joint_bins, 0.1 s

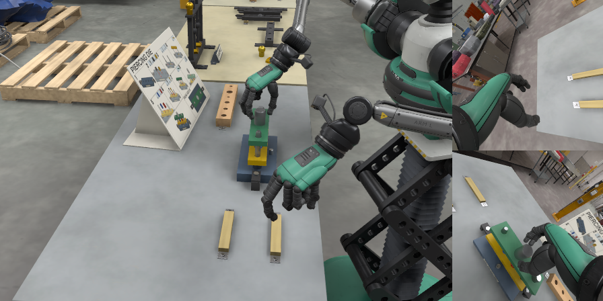R joints 126 51 -125 129 -120 56 -104, 453 -116 165, 1 0 -100, 98 20 1, 44, tips 15 17 124, 24 76 125, 6 76 125, -10 40 66, -21 39 60. L joints 117 85 -107 112 69 -65 43, 500 395 215, 0 0 -100, -98 -20 0, 67, tips 15 -6 124, 24 -88 126, 7 -87 126, -10 -41 66, -21 -39 60. Torso joints 275. Base. Camera 733 1114 782, -13 -85 -51, -99 14 0

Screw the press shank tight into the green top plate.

128 128 128 128 128 128 128 116 128 128 128 128 127 128 128 128 128 128 128 128 128 128 128 128 128 128 128 128 128 128 177 128 128 128 128 128 128 128 128 128 128 128 128 128 128 128 128 128 128 128
